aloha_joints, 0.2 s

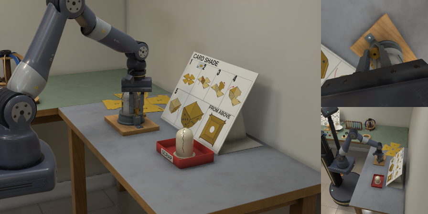R joints -20 38 80 0 62 130, 513 166 84, -1 0 -100, -94 34 0, 24. Torso joints 395. Camera -25 -1437 632, 35 89 -30, 93 -37 0
[-0.350, 0.669, 1.400, -0.001, 1.079, 2.270, 0.22, 0.395]

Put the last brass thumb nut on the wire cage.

[-0.351, 0.674, 1.406, -0.001, 1.067, 2.270, 0.16, 0.395]
